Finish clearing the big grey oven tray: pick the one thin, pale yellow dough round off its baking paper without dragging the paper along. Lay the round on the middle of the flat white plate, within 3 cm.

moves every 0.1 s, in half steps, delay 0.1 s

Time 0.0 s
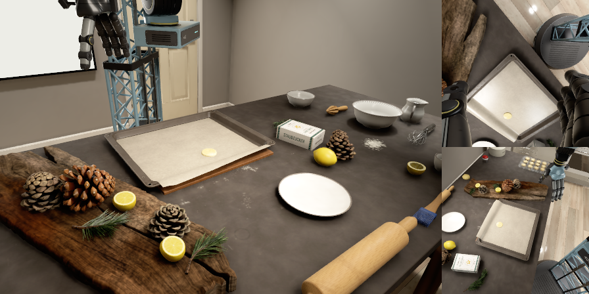C528 R413546476501600500517499598152t500408676i530590678m500590678r470590678e473407545

hold
Ri500503499r500503499
Ri500513494r500513494
Ri500520490r500520490
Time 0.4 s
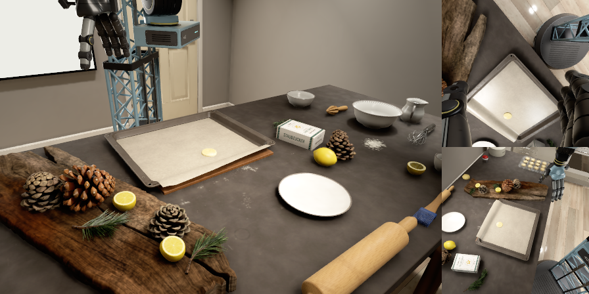C528 R413546476501600500518499598152t500408676i530592678m500590678r470592678e473407545

Ri500528483r500528483
Ri500522485r500522485
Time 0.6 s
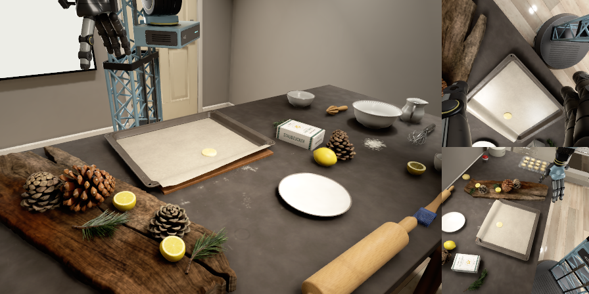C528 R413546476501600500518499598152t500408676i530605671m500590678r470605671e473407545

Ri500512491r500512491
Ri500506494r500506494
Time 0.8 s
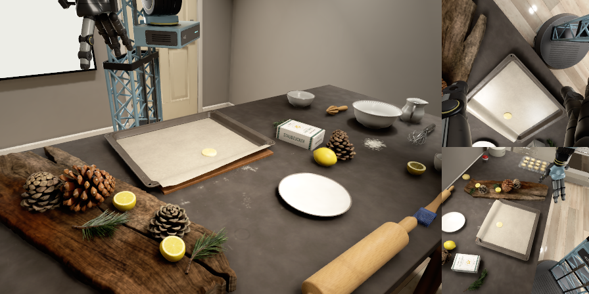C528 R413546476501600500518499598152t500407676i530620661m500590678r470620661e473407545

hold
hold
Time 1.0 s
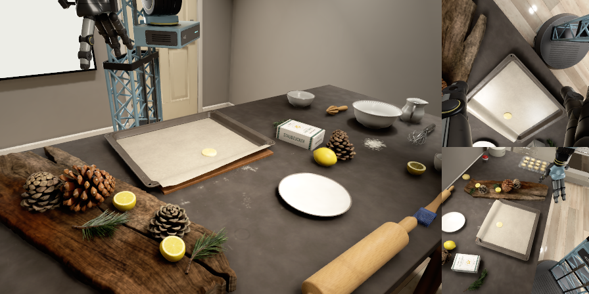C528 R413546476501600500518499598152t500407676i530621660m500590678r470621660e473407545

R513502497500494500500t500504500m500497500
R529504491500484500500t500507500m500493500
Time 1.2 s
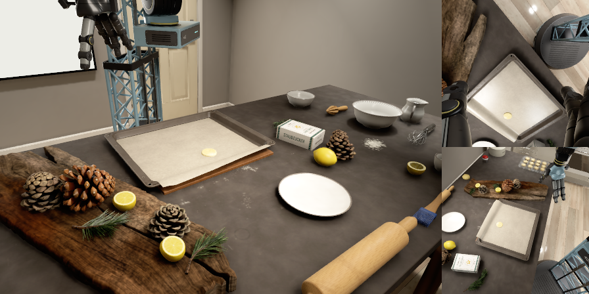C528 R413546476501600500517500599152t500407676i530619662m500590678r470619662e473407545

R550508485500472500500t500510500m500490500
R567512481500464500500t500510500m500490500
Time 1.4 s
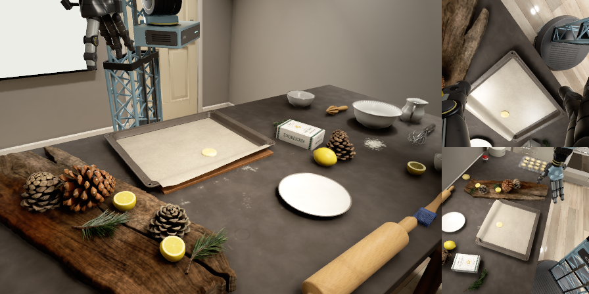C528 R417547474500600500509500600148t500413676i530619662m500585679r470619662e473407546

R576516479500458500500t500510499m500490499
R582518476500452500500t500508499m500490499
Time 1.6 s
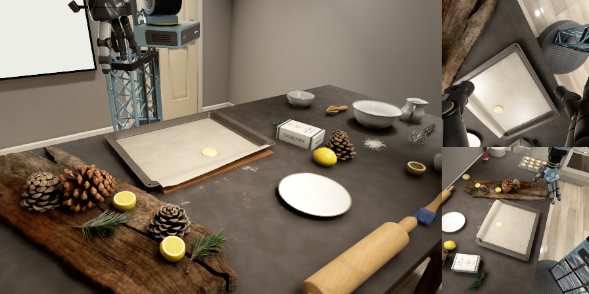C528 R425548472500600501494499600136t500419676i530619662m500578679r470619662e475407547

R583520475500446500500t500507500m500489500
R586522475500446500500t500506500m500489500
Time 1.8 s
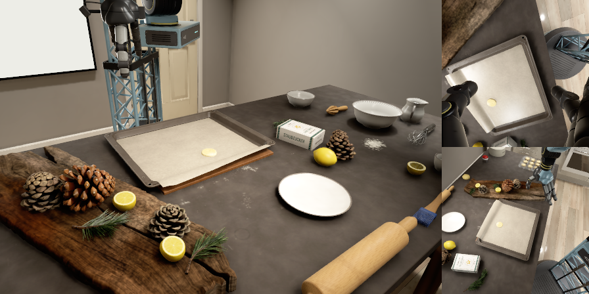C528 R434550470500600501475499597124t500424676i530619662m500571678r470619662e477407547

R585524477499446498500t500507500m500489500
R583526475499446498500t500507500m500489500
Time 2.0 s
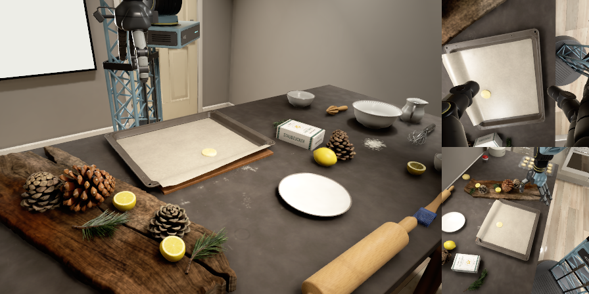C528 R444553467500600501456499590114t500427676i530619662m500565678r470619662e479408547

R582530476499448498500t500508500m500489500
R582534476499448498500t500508499m500495500
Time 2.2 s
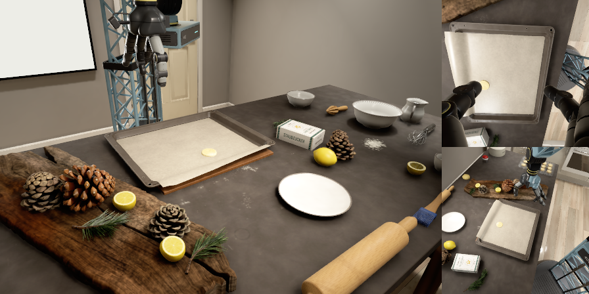C528 R452556464500600501438499579104t500431676i530619662m500558678r470619662e481409546

R579536476499446498500t500509500m500495500
R576540479500446500500t500509500m500496500
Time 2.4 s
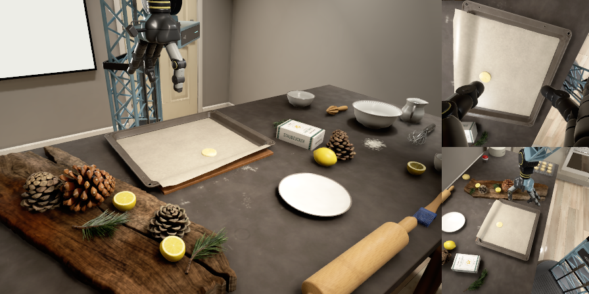C528 R462560462500600501424499564095t500436676i530619662m500554678r470619662e483411544

R574546480500448500500t500509500
R573550478499448498500t500499500m500496500
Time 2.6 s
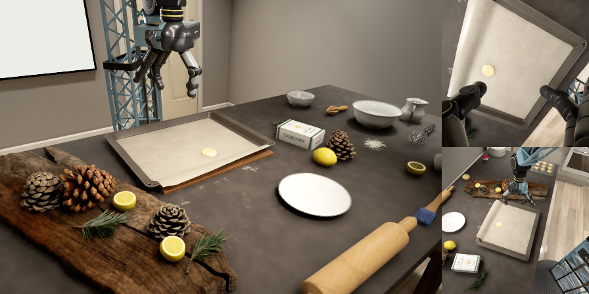C528 R470565460499600501412499547088t500440676i530619662m500552678r470619662e485414542

R567556481499446498500t500507500i500503498m500484499r500503498
R563560482499446498500t500499500i500506495m500500501r500506495
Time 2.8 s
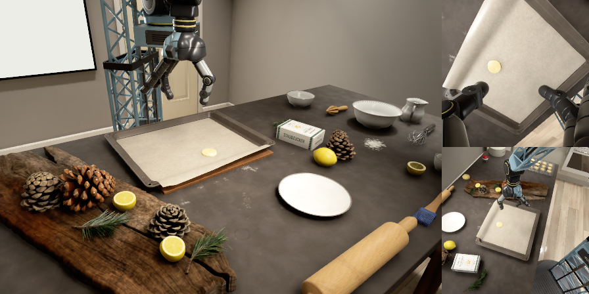C528 R478570457499600501404499528084t500442676i530619662m500550678r470619662e487418538

R556568482499448498500t500504500m500503500e501536457
R547574485499452498500t500501500m500505500r500503497
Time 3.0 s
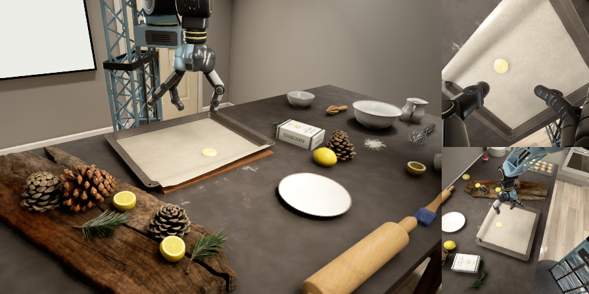C528 R484577456499600501400499508077t500444676i530623659m500545678r470623659e489422534

R535576489499456498500t500504500m500504500
R526574494499462498500t500503500m500502500
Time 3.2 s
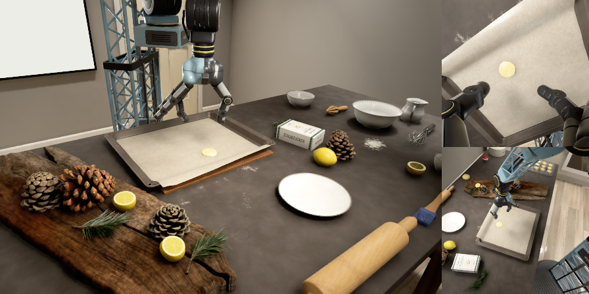C528 R489586454499600501401499490080t500445676i530625657m500548678r470624658e489427529

R515566496499472498500
R506554498499480498500
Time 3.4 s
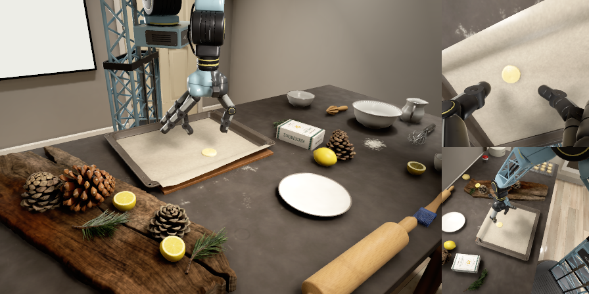C528 R492594453499600501403499476080t500446676i530625657m500550678r470624657e490431525

R502538499499488498500
R501522502
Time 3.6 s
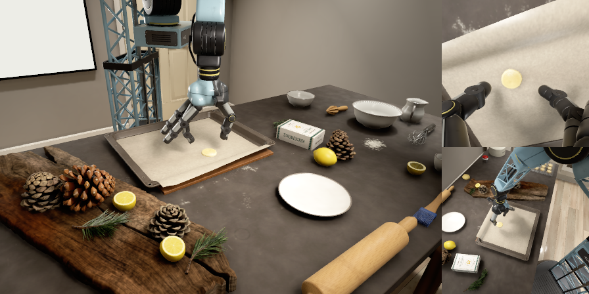C528 R492598453499600501404500471080t500447676i530625657m500550678r470624657e490435521

R500510500
R498504501
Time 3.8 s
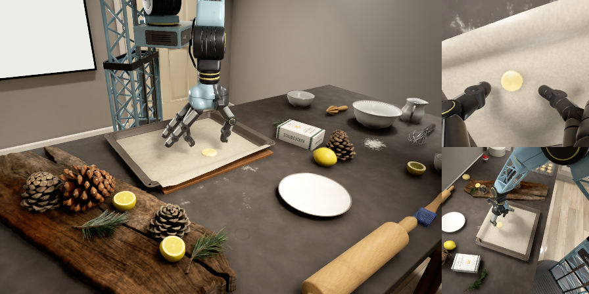C528 R492601453500600501405500469080t500447676i530625657m500550678r470624657e490437519

hold
hold
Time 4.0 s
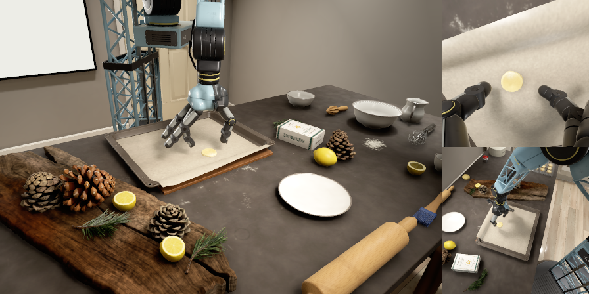C528 R492602453500600500405500469080t500447676i530625657m500550678r470624657e490437519

hold
R500502500t500504500m500496500
R501508502t500507496m500493495
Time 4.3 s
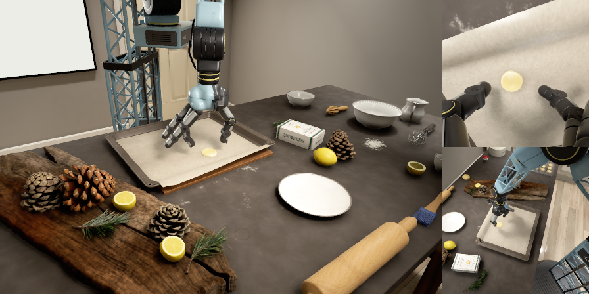C528 R492601453500600500405500469080t500447676i530625657m500550678r470624657e489437519

R501510502t500510490m500490489
R501510502t500511486m500489485
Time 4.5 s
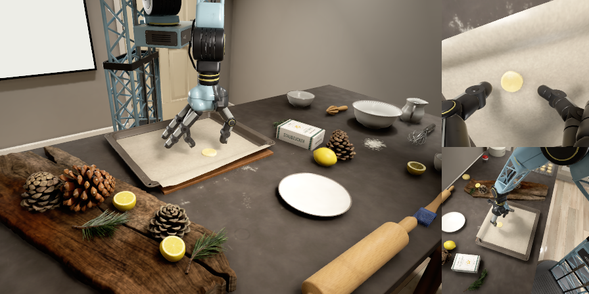C528 R492602453500600500405500469073t500450676i530625657m500547677r470624657e490438519

R503510503t500508489m500496492
R503510503t500503494m500497493
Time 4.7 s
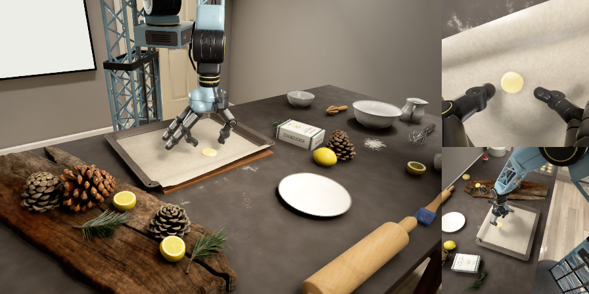C528 R493603453500600500405500469058t500457668i530625657m500539668r470624657e490438518

R501510502
R500512503t500500499
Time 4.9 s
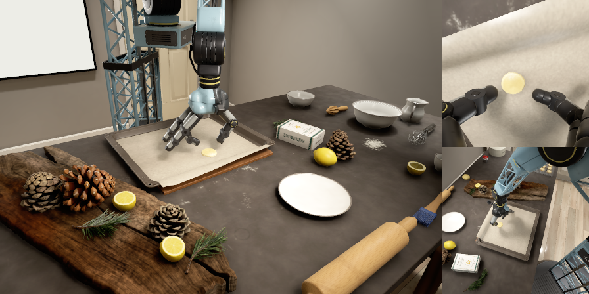C528 R493604454500600500405500469053t500461663i530625657m500537665r470624657e490439518

R501512504t500500498
R501512504t500501502m500498500
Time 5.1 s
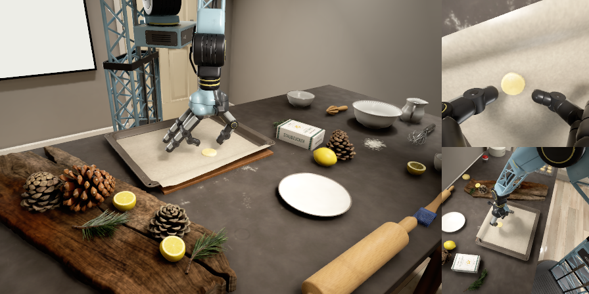C528 R493606454500600500405500469051t500461661i530625657m500536661r470624657e490440517

R501510502t500501504i500498502m500495499r500497503
R501510502t500501499i500500499m500500501r500501500
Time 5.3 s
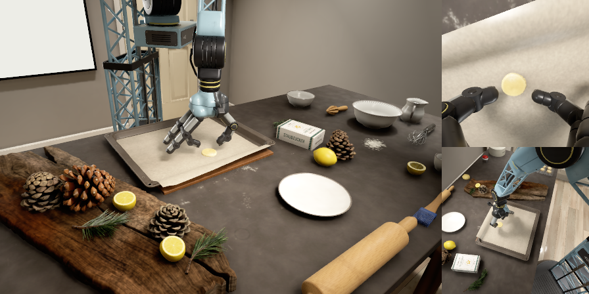C528 R493607454500600500405500469050t500462660i530625657m500535661r470624657e490441517

R501510502m500501500
R500510503t500500497
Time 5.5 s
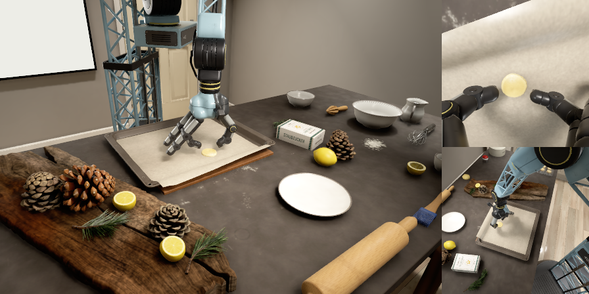C528 R493608455500600500405500469047t500462663i530624658m500533661r470624658e491441517

R501510502i500503497
R501510502i500503497m500501500
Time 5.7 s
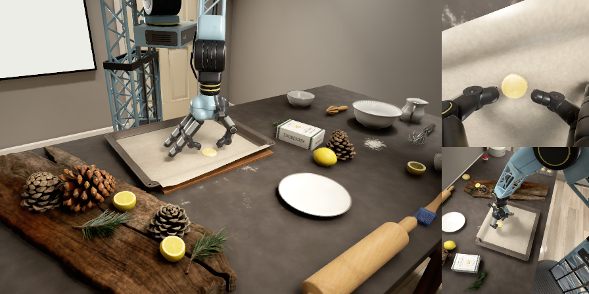C528 R493609455500600500405500469048t500463660i530620661m500535661r470624658e491442516

R501510502i500503497
R500510503
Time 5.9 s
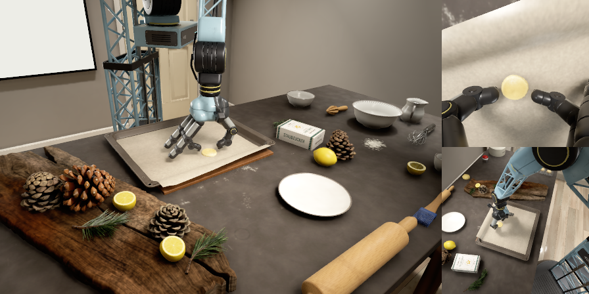C528 R493611455500600500405500469049t500463659i530620661m500535661r470624658e491443516

R500510500i500503497
R500510500i500503497
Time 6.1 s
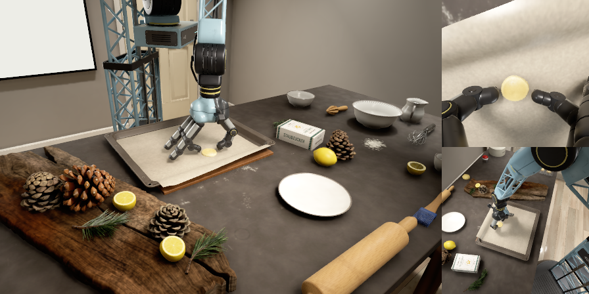C528 R493612455500600500405500469049t500463659i530619662m500535661r470624658e491443515

R500508500i500503497
R501506502i500503497
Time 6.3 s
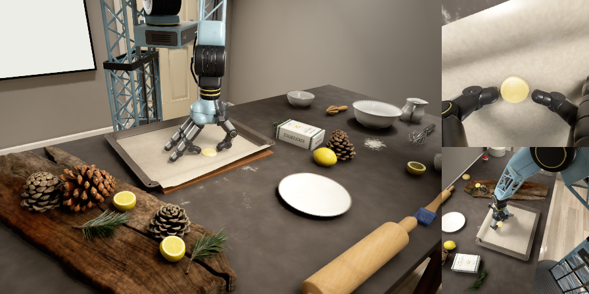C528 R493613455500600500405500469049t500463659i530618663m500535661r470624658e491444515

R501506502i500504496
R500500500i500505496
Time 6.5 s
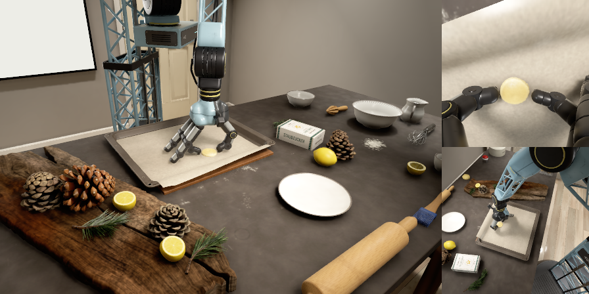C528 R493614455500600500405500469049t500463659i530616664m500535661r470624658e491445514

Ri500506495
hold
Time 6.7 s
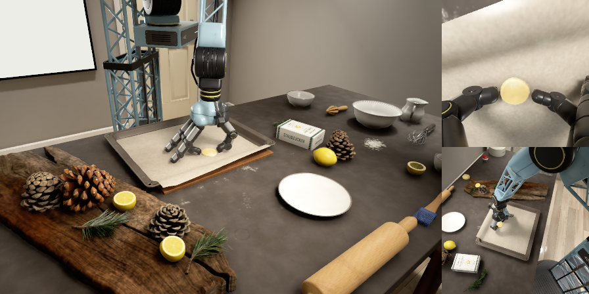C528 R493614455500600500405500469049t500463659i530617664m500535661r470624658e492445514

Ri500505495
Ri500505495
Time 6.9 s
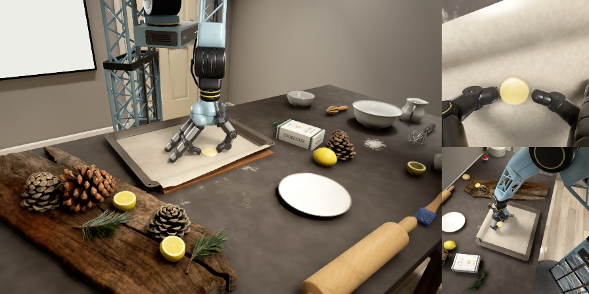C528 R493614455500600500405500469049t500463659i530620661m500535661r470624658e491445514

hold
Rt500500499i500505496m500500499
Rt500504499m500496499
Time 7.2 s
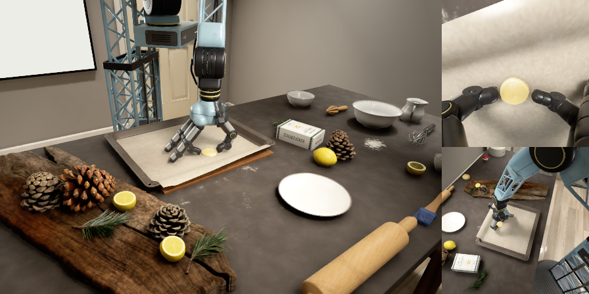C528 R493614455500600500405500469049t500463659i530620661m500535661r470624658e491445514

R501500502498498501500t500507499m500493499
Rt500510499m500490499
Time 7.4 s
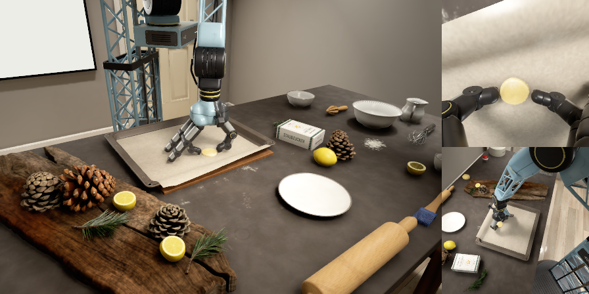C528 R493614455500600500405500469046t500464659i530623658m500534661r470624658e491445514

Rt500509499m500489499
Rt500510500m500488500
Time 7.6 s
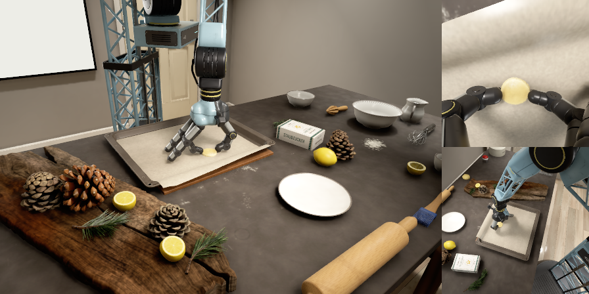C528 R494614455499600500405499468035t500470658i530624657m500528660r470624658e492445515

Rt500510500m500489500
R500500500t500509500m500495500
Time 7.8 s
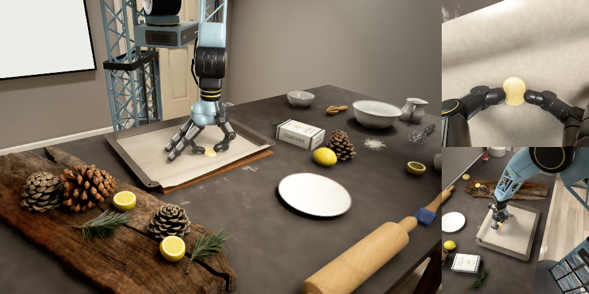C528 R493614455499600500405499468023t500475658i530625657m500521660r470624658e492445515

Rt500503500
Rt500496499i500499501m500498499r500499500
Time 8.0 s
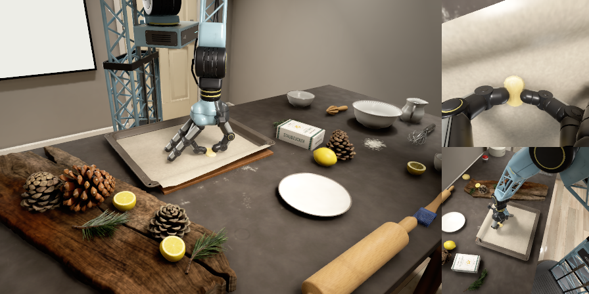C528 R493614455499600500405499468014t500480659i530625657m500517660r470624658e492445515

Rt500496499
Ri500498502m500497500r500499500
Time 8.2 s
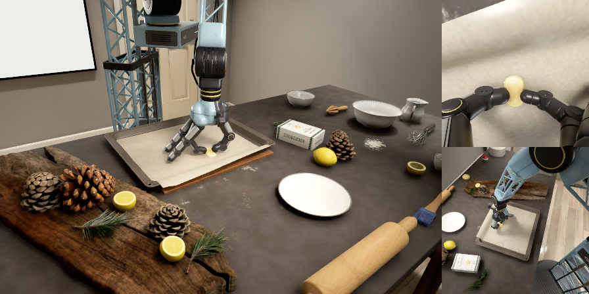C528 R493614455499600500405499468016t500478658i530624657m500517660r470622660e492445515

Rr500502498
Rm500498500
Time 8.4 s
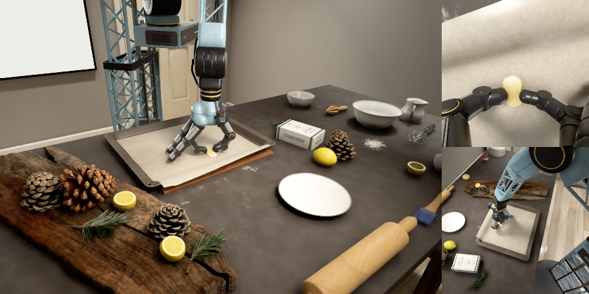C528 R493614455499600500405499468016t500476658i530623659m500515660r470618663e492445514

R500500500t500501500
hold
Rm500499500
Rt500501500
Rm500499500
Rt500501500m500499500
hold
Rt500501500m500499500
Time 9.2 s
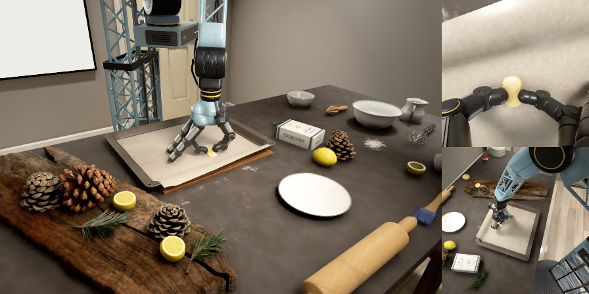C528 R493614455499600500405499468012t500478658i530623659m500513660r470618663e492445514

hold
Rt500501500m500499500
R500496500
R500488500t500501500m500499500
R503470497
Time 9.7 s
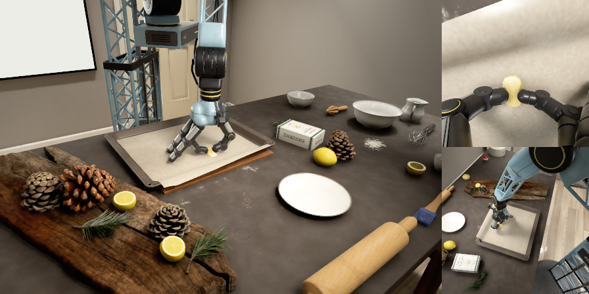C528 R493614455499600500405499468012t500478658i530623659m500513660r470618663e492445515

R509448495499498498500t500501500m500499500
R527436480499496498500
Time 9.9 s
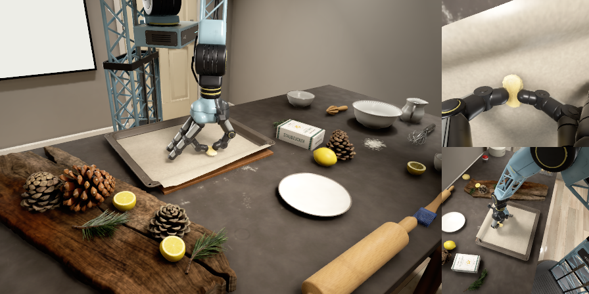C528 R494611455499600499405499468011t500478658i530623659m500513660r470618663e492443516

R554432458497496500500t500501500m500499500
R584446438497496500500
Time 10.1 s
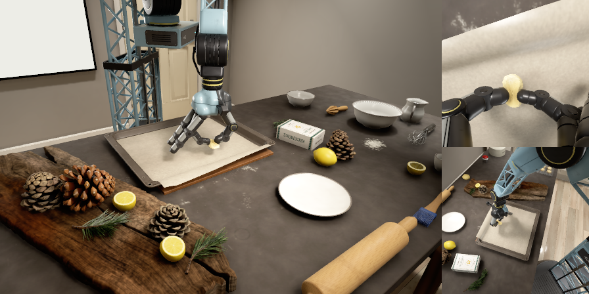C528 R496604453500600499406500467010t500478658i530623659m500512660r470618663e492439519

R602466426496496501500t500501500m500499500
R609484418496494501500
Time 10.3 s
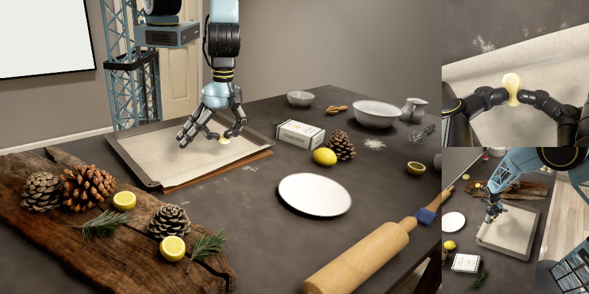C528 R505597446501600497406500466010t500479658i530623659m500512660r470618663e496439522

R612494415497494500500m500499500
R610500417496494498500t500501500
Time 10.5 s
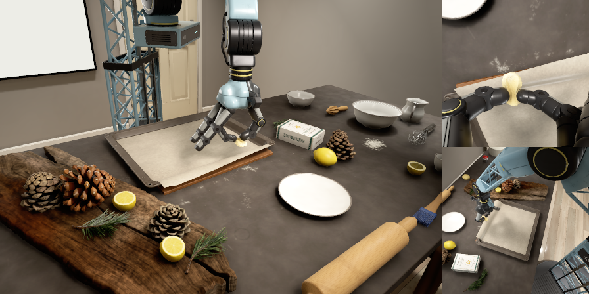C528 R517595437500600496407499464009t500479658i530623659m500512660r470618663e502445521

R610506417493496498500r500505496
R604512422493496498500i500500499m500499500
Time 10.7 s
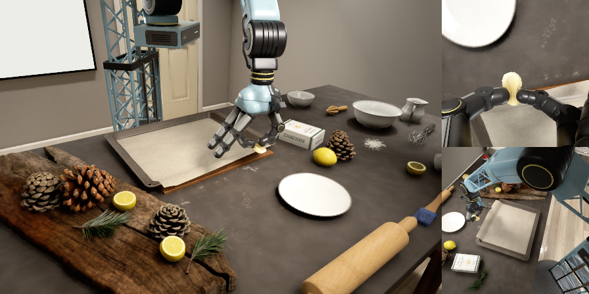C528 R529595428500600496408498462008t500479658i530623659m500511660r470618663e506453519

R596518428495496497500
R586524434495496497500t500501500i500501499e508596465
